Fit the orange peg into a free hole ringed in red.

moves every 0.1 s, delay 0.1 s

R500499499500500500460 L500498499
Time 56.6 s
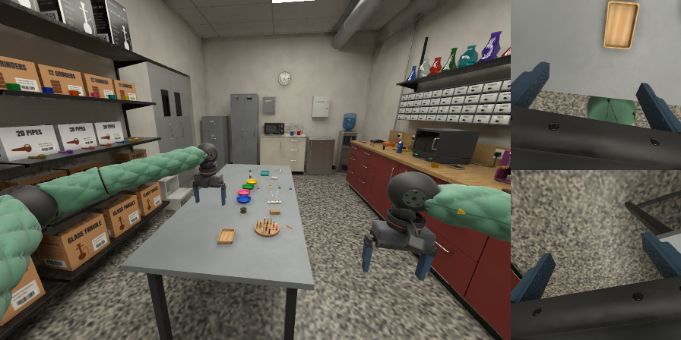C517 R584597345500600500402500521110e683557269 L451594438500600500598500479110e360555351

R499500502500502500460 L501498499
R497501508500505500460 L503498500
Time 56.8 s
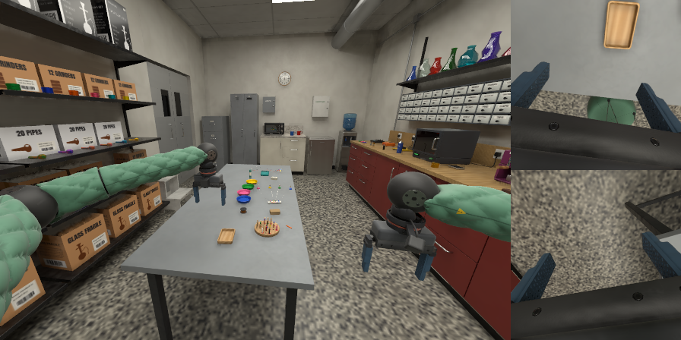C517 R584597345500600500402500522110e683557269 L451594438500600500598500479110e360555351

R493504519500510500460 L505499501
R489508531500515500460 L508499503
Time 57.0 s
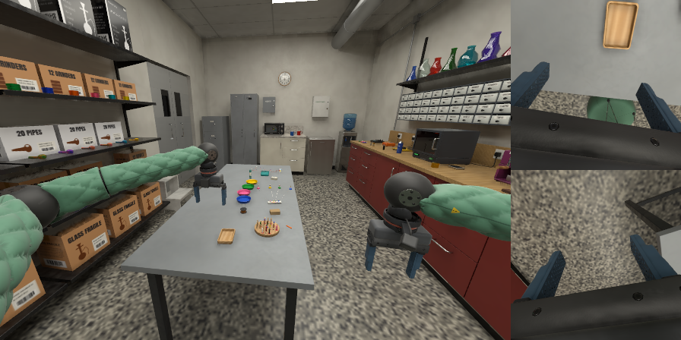C517 R583598348500600500404500527072e682557270 L452594438500600500598500479110e360555351

R485511543500521500476 L512499504
R482514552501527500500e475503545 L515498505
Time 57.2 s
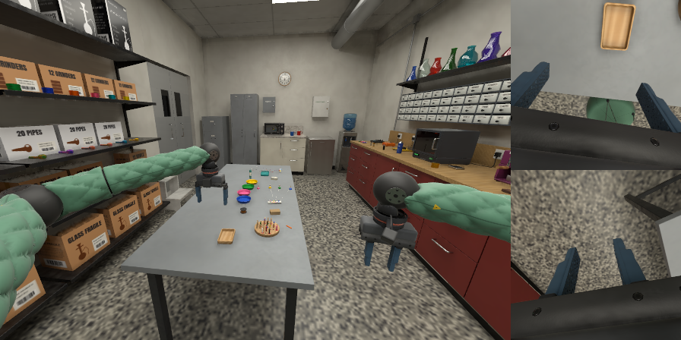C517 R581600356500600499408500538040e680558276 L454594439500600500598500478110e362555352

R480515556501529500500 L518498507
R480515557501530500500 L522497508
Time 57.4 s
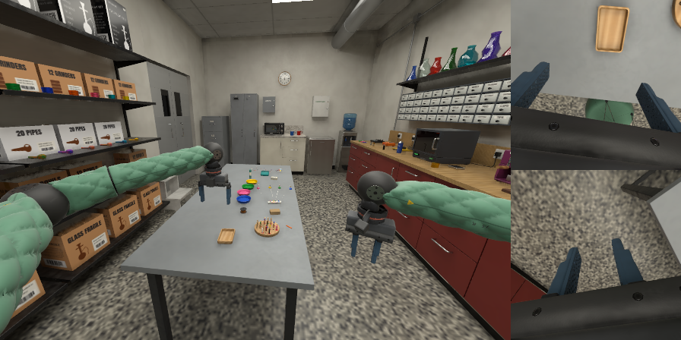C517 R577604367500600499418500557040e675558285 L457594440500600500598500479110e364555353

R480516557501530500500 L525498509
R480516558501530500500 L528498510
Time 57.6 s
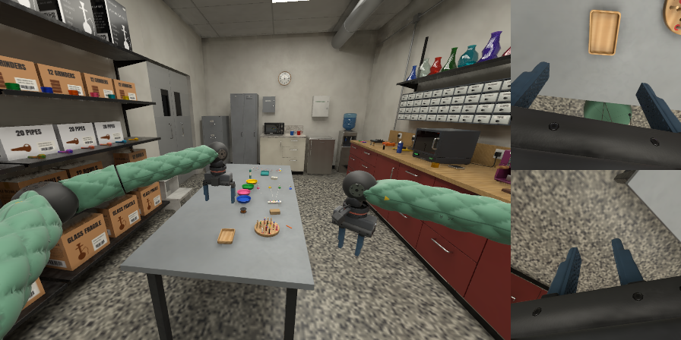C517 R573607380500600499432501574040e669559294 L462594442500600500598500479110e368555356

R481515558501529500500 L529498511e534499519
R480515558501530500500e458507543 L530497511e533498517
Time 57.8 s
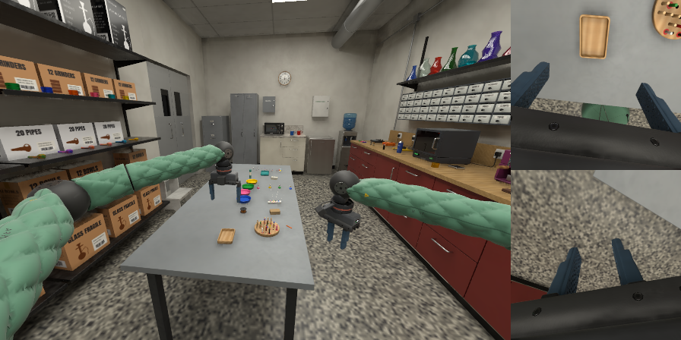C517 R568611392500600499450501586040e662561303 L468594445500600499598500479110e373554359

R480515558501530500500 L531497511
R480514557502530500500 L530497511
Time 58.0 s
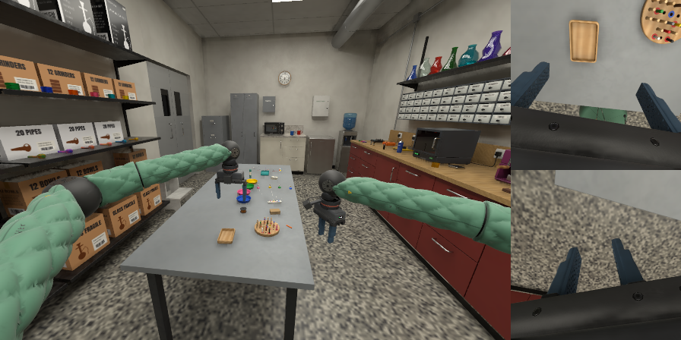C517 R564614405500600499470501595040e654562311 L474594447500600499598500479110e379553362

R480516558502530500500 L530497511
R481515558501530499500 L530497511
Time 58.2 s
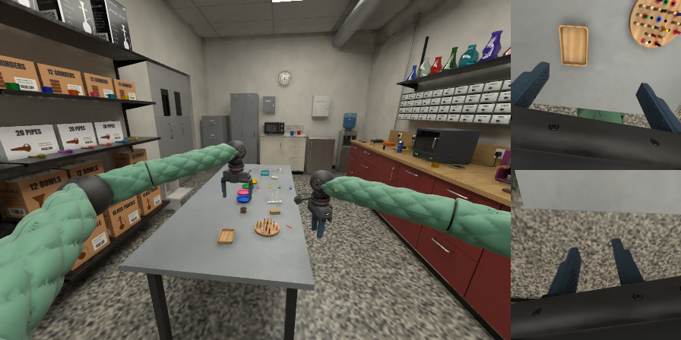C517 R560618417500600499492501600040e645563319 L481594450500600499598500479110e385553364

R481515558501530500500 L529498511
R480515559501530500500 L527498510
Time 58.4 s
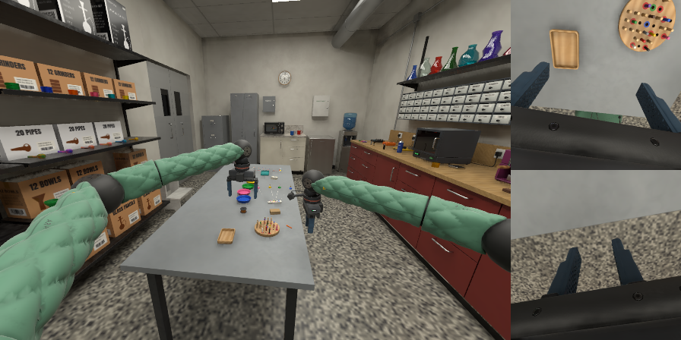C517 R556621430500600499513501599040e635565326 L487594452500600499598500479110e391553367

R480515559502530500500 L523498508e532500510
R480514558502530499500 L520497506
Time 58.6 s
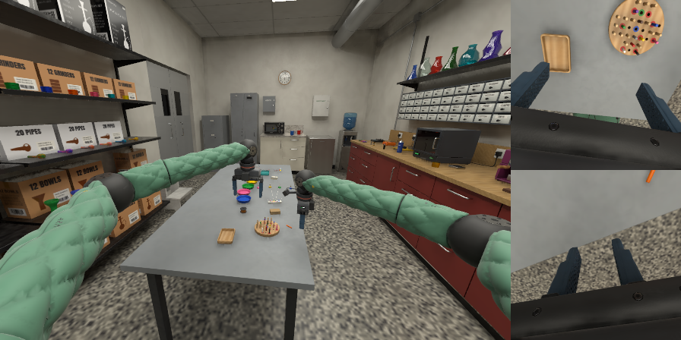C517 R552625442500600498535502594040e624567333 L492594455500600499598500479110e397553369

R482513553502528499500 L517496505
R484511545501524500500 L513497504
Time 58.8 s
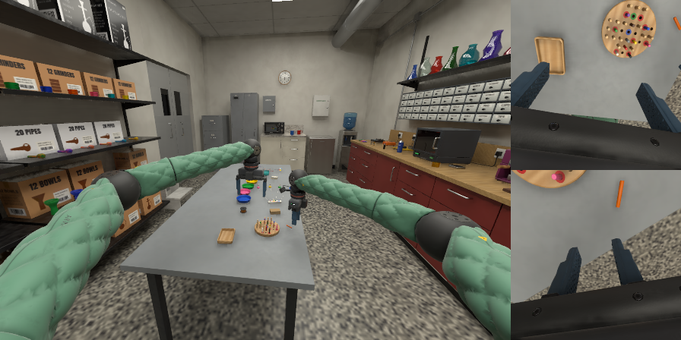C517 R547628455500600499554501584040e610568340 L496594456500600499598500479110e402552370

R489508533501518500500 L510498502
R493504520502511500500 L507498501
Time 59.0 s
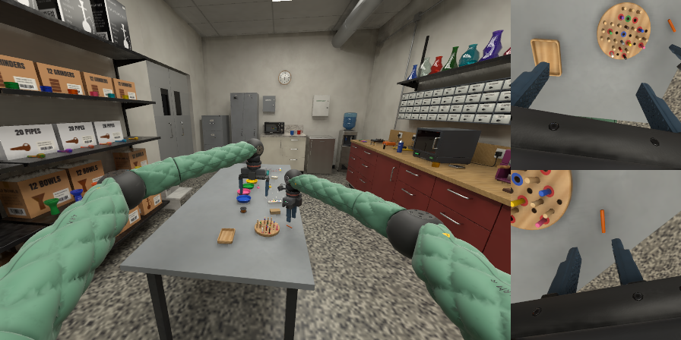C517 R544631464500600498567501574040e596569345 L498594457500600500598500479110e405551371

R498501509502506499500
R501499502
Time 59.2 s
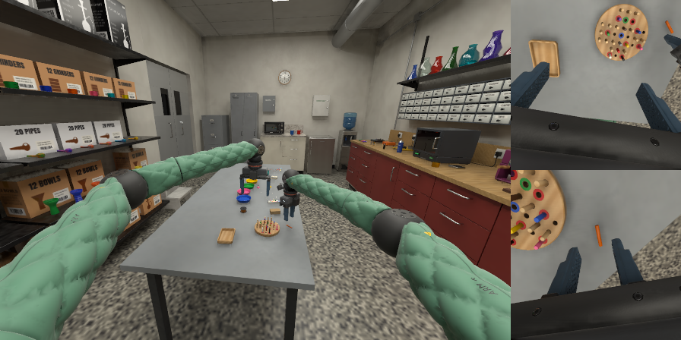C517 R543632467500600499572501569040e588570346 L500594457500600500598500479110e407551371

L501498498
hold
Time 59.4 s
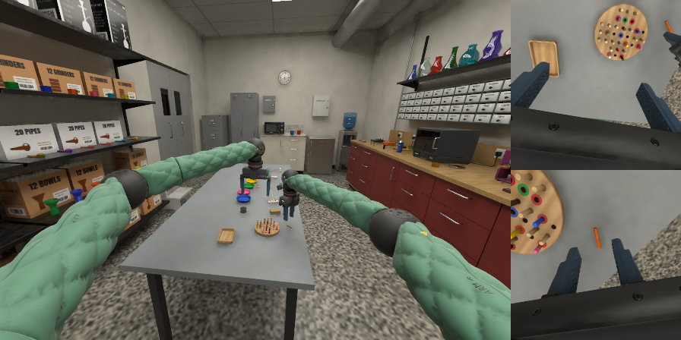C517 R543632468500600500573500569040e586570347 L500594457500600500598500479110e407551371

hold
R500498498 L501498499
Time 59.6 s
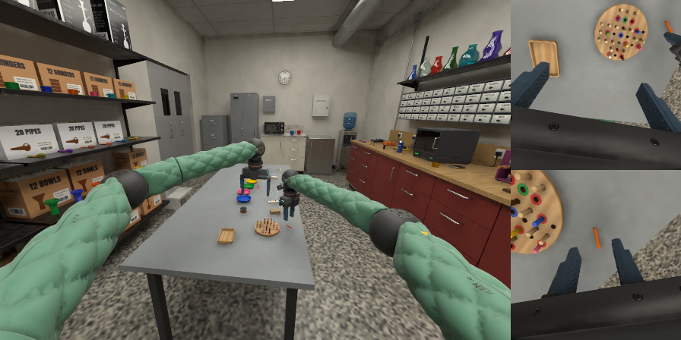C517 R543632468501600500573500569040e586570347 L500594457500600500598500479110e407552371

hold
L502496497
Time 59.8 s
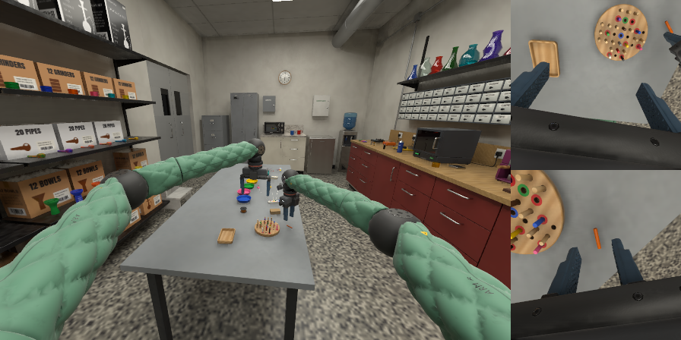C517 R543632468501600500573500569040e586570347 L500594457500600500598500479110e407552371

R501498498 L502496497
hold
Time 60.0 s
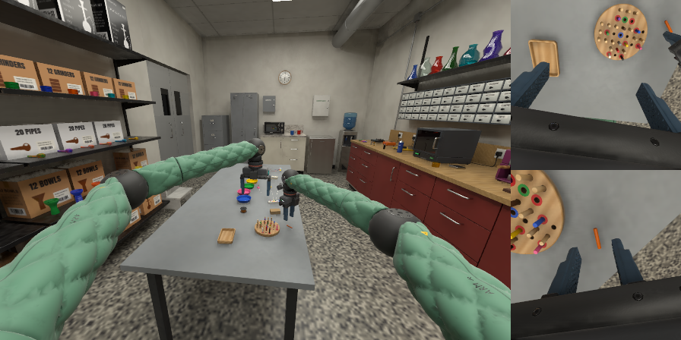C517 R543632468501600500573500569040e586570347 L500593457500600500598500478110e407551371

hold
hold
R503503496500501501484
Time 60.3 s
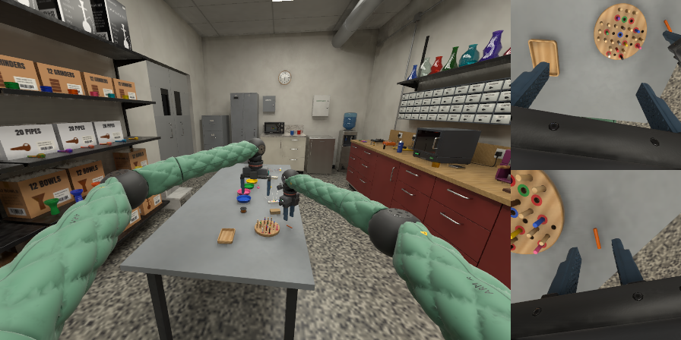C517 R543632468501600500573500569040e585570347 L500593457500600500598500479110e407551371

R505509494
R508516492500501500500
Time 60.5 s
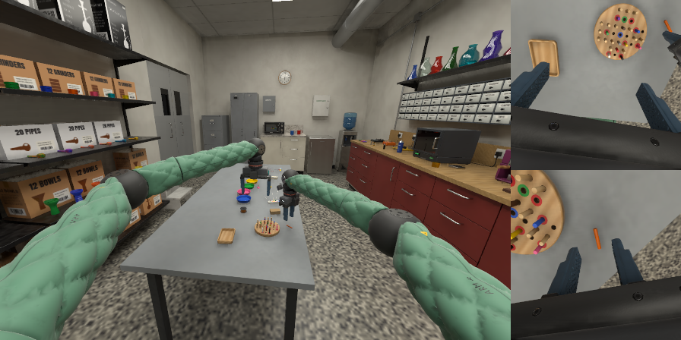C517 R543633468500600500573500568040e586570347 L500593457500600500598500479110e407551371

R507520491500501500500
R506520493
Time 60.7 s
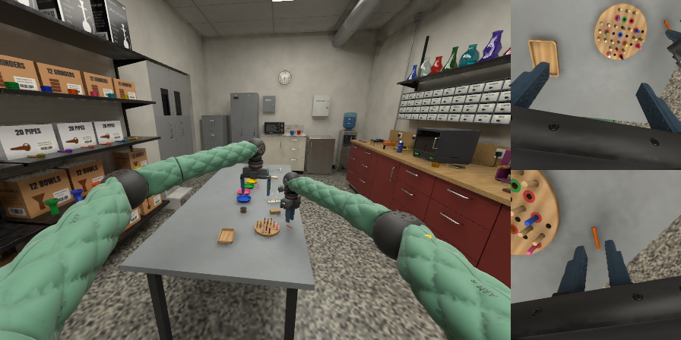C517 R545636467500600500573500568024e589572346 L500593457500600500598500479110e407551371

R503517496
R501510498
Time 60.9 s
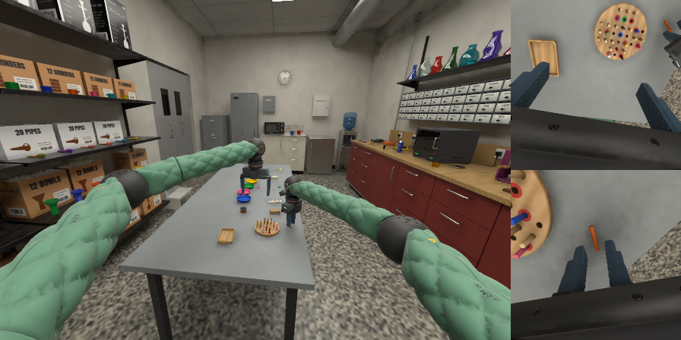C517 R546641465500600500574500567024e591575346 L500593457500600500598500479110e407551371

R500504498
hold
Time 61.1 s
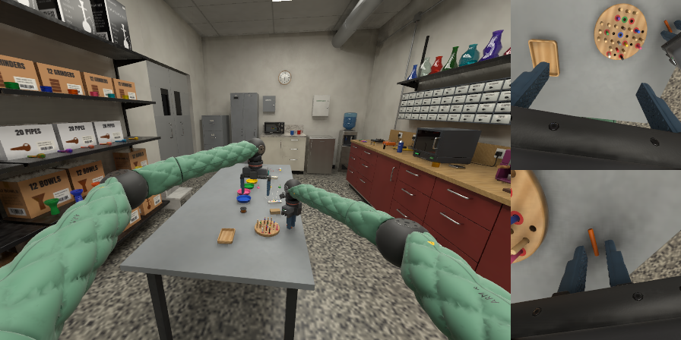C517 R546644465500600500574500567024e590576346 L500593457500600500598500479110e407551371

R501499498
R501499498501500500476
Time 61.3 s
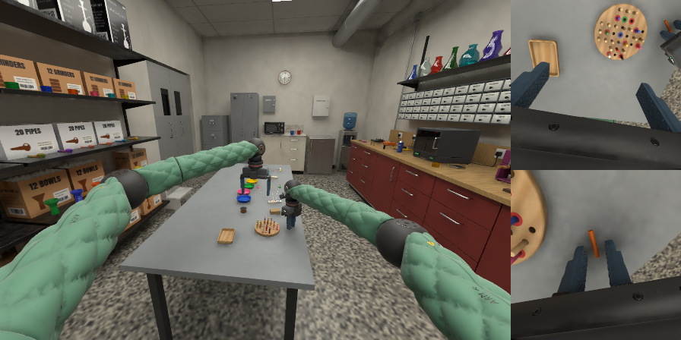C517 R546645465500600500574500567024e591577346 L500593457500600500598500479110e407551371

hold
hold
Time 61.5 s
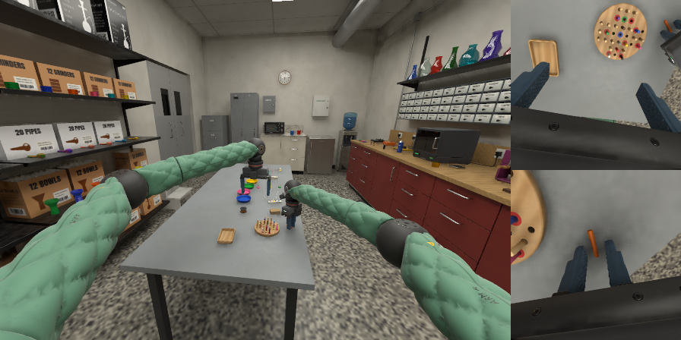C517 R546645465500600500574500567024e591577346 L500593457500600500598500479110e407551371

hold
hold
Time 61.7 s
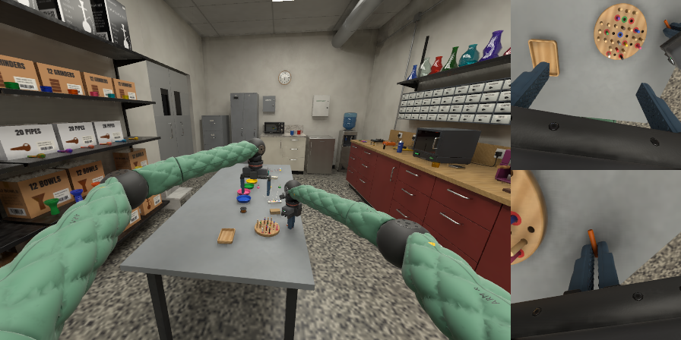C517 R546645465500600500574500567005e591577346 L500593457500600500598500479110e407551371

hold
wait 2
R501491498 L506497500498500497460
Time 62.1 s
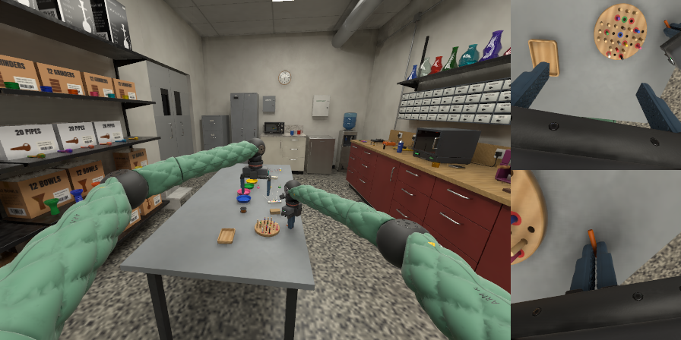C517 R546645465500600500574500567005e591577346 L500593457500600500598500479110e407551371

R500483498500500501500 L513496501495500494460
R500473497502499504500 L524494504489499489460
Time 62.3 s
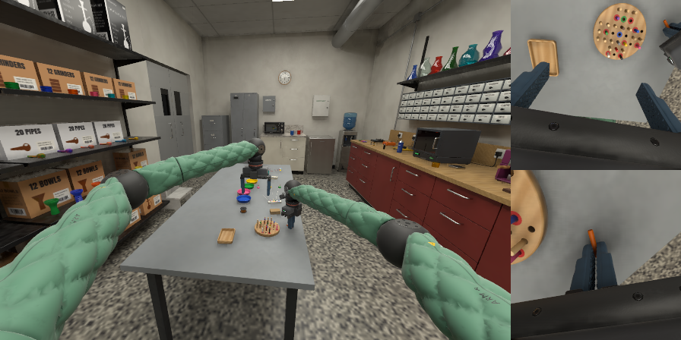C517 R546644465500600500574500567005e591576346 L501593457502600499598498479110e408552371

R498465495504498509500 L534493506484498483460
R498458491508495518500 L542492508481498479460
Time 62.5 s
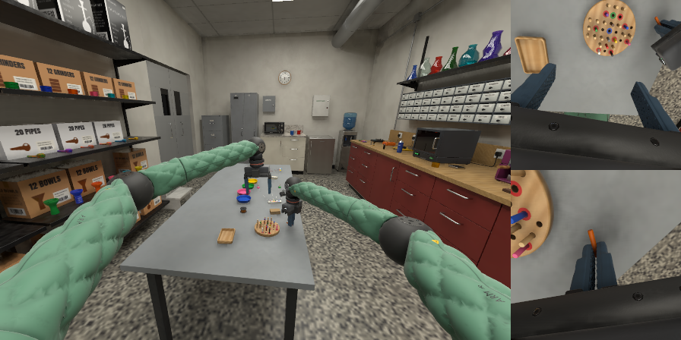C517 R546639465498600501573501568005e594574345 L505592458509599491597489480085e413554373

R495454487511493526500 L544491508479498478460e568517509
R495449486513492531500 L545491508478499477500
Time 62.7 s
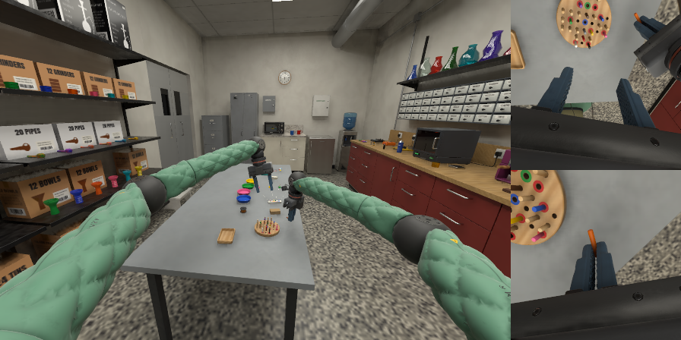C517 R545631463487599506571505570005e603573342 L514591460524595478595472484046e422558374

R493448486513492531500 L541493505480499478500
R493451487512492529500 L534503498486499484500
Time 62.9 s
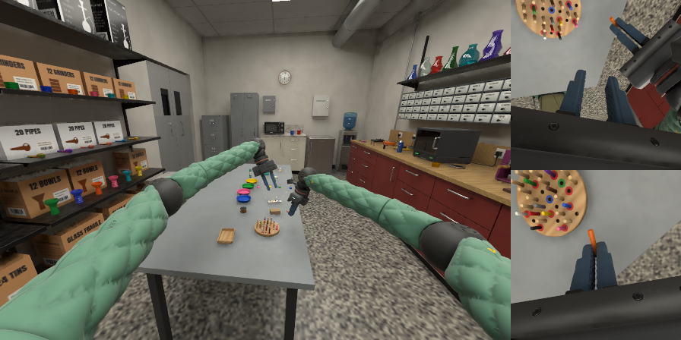C517 R543621461466593514565512575005e616575337 L523588463539584463589455491027e434560376

R494457488511493526500 L526509492492499491500
R495467491509495520500 L516511490
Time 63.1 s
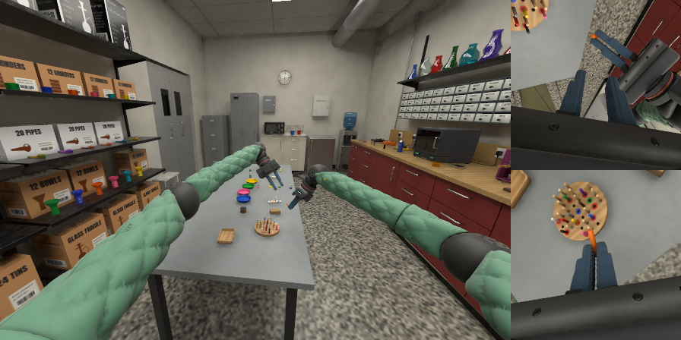C517 R541610458446582520557518580005e623580332 L530589463550574454582443497027e443564376

R498478494506497513500 L511509490
R499489497 L505505494
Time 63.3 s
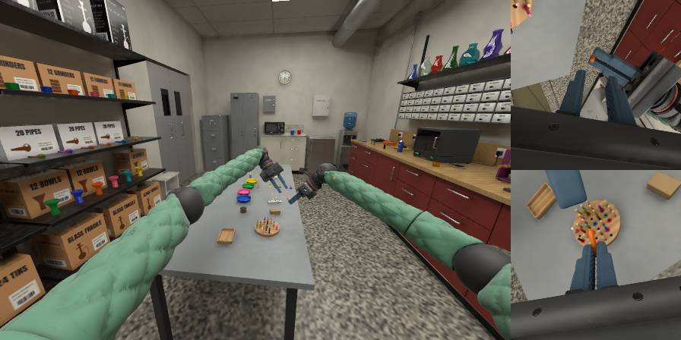C517 R541603456434572523551521583005e628584329 L534592462552571452580441499027e445567376

R500497498500499502500
R497499499 L498499498
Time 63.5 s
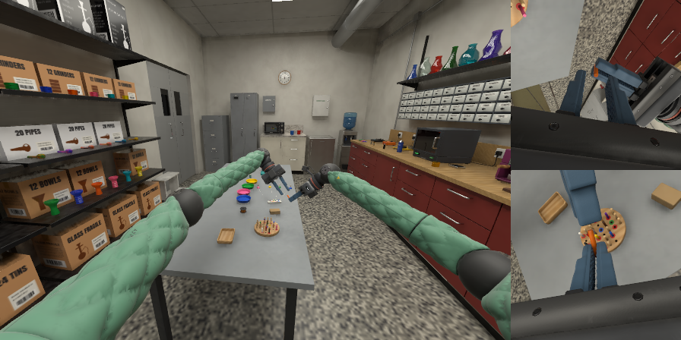C517 R541601456430568524549521585005e629586328 L536593461552571452580441499027e445568376

hold
R499498499
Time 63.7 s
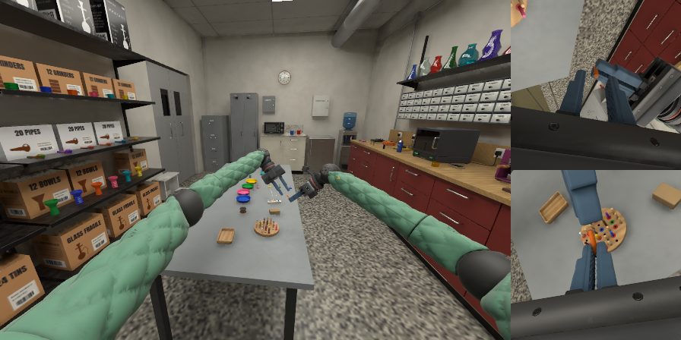C517 R541601456430567523548522585005e629586328 L536593461552571452580441499027e444568376

hold
hold
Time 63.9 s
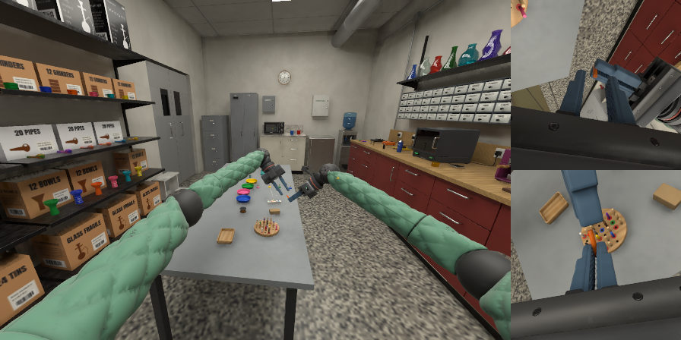C517 R540601456430567523548522585005e629586328 L536593461552571452580441499027e444568376

R499497498
hold
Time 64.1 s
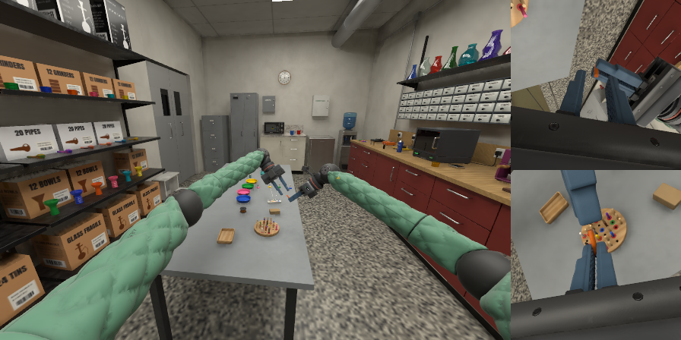C517 R541601456430567523548522585005e629586328 L536593461552571452580441499027e444568376

R499497498
hold
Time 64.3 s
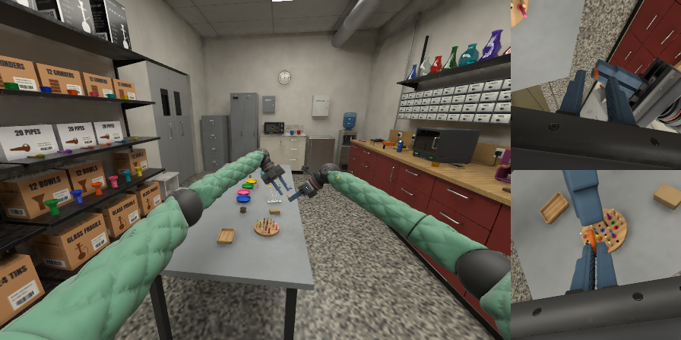C517 R540601456430567523548522585005e629586328 L536593461552571452580441499027e444568376

hold
R499498499
L500499497
L502501495
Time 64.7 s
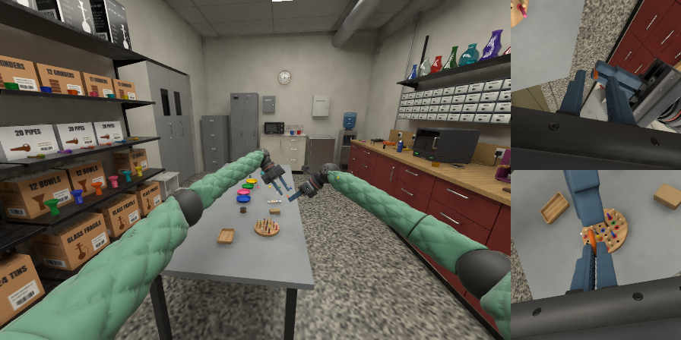C517 R540600456430567523548522585005e629586328 L536593461552571452580441499027e444568376

L504504493
L505506492
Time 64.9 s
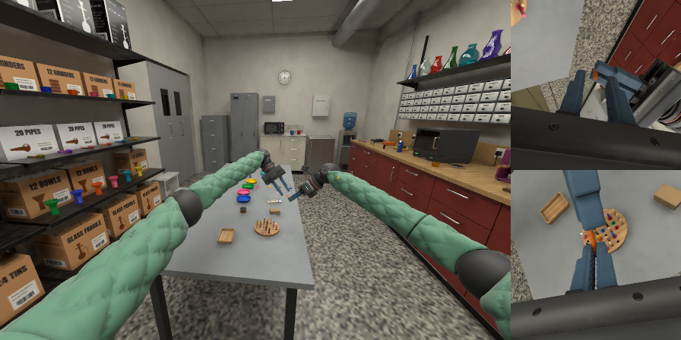C517 R540600456430567523548522585005e629586328 L537594460552571452580441499027e444568376

L505505493
L504504494
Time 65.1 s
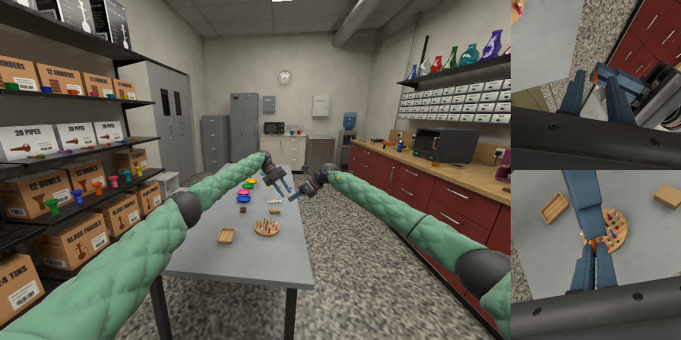C517 R540600456430567523548522585005e629586328 L538596459552571452580441499027e443570376

hold
hold
